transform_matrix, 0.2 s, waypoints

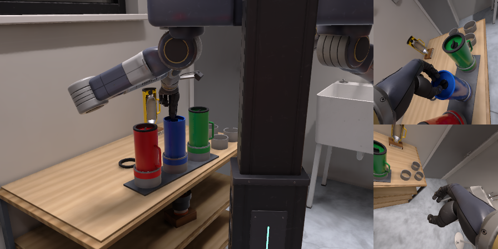R 476 -184 361, 0 0 -100, 96 28 0, 43, tips 15 17 124, 24 76 125, 6 76 125, -10 40 66, -22 39 59. L 417 270 248, 1 5 -100, -99 -10 -2, 20, tips 15 -30 125, 23 -65 125, 6 -64 125, -10 -40 66, -21 -39 59. Base. Camera -827 140 615, 95 6 -31, 6 -100 -1
right matrix: -0.277 0.961 0.000 0.476 0.961 0.277 -0.003 -0.184 -0.003 -0.001 -1.000 0.361; gripper: 0.043; thumb: 0.015 0.017 0.124; index: 0.024 0.076 0.125; middle: 0.006 0.076 0.125; ring: -0.010 0.040 0.066; little: -0.022 0.039 0.059
left matrix: 0.102 -0.995 0.012 0.417 -0.994 -0.102 0.050 0.270 -0.048 -0.017 -0.999 0.248; gripper: 0.020; thumb: 0.015 -0.030 0.125; index: 0.023 -0.065 0.125; middle: 0.006 -0.064 0.125; ring: -0.010 -0.040 0.066; little: -0.021 -0.039 0.059
base: 0.000 0.000 0.000

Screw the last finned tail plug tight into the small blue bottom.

right matrix: -0.277 0.961 -0.001 0.476 0.961 0.277 -0.003 -0.184 -0.003 -0.001 -1.000 0.361; gripper: 0.044; thumb: 0.015 0.018 0.124; middle: 0.006 0.075 0.125; ring: -0.010 0.040 0.065; little: -0.021 0.039 0.060
left matrix: 0.140 -0.990 0.008 0.418 -0.989 -0.140 0.058 0.271 -0.056 -0.016 -0.998 0.239; thumb: 0.016 -0.030 0.125; middle: 0.005 -0.064 0.125; little: -0.022 -0.039 0.059
